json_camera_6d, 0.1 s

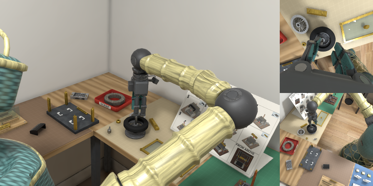R -6 69 1325, -6 88 47, 17 47 -87, 45. Camera 820, 6 -88 -47
{"arm": {"position": [-0.006, 0.069, 1.325], "rotation": [0.984, -0.029, 0.173, 0.166, 0.469, -0.867], "gripper": 0.045}}

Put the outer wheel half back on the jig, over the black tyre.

{"arm": {"position": [-0.005, 0.048, 1.366], "rotation": [0.984, -0.028, 0.174, 0.166, 0.469, -0.867], "gripper": 0.048}}
